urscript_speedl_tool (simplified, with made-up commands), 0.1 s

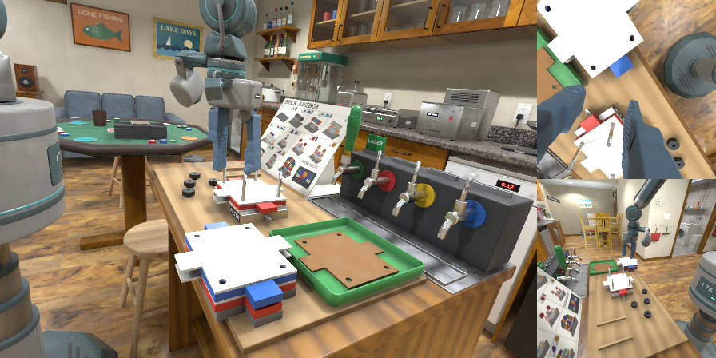R -71 138 503, 1 100 1, -92 0 39, 51. Camera 295, 3 30 95, 99 -10 0

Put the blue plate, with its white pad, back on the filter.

speedl(in_tool([0.249, -0.167, 0.001, 0.00, -0.01, -0.91]), a=5)
rq_move(111)
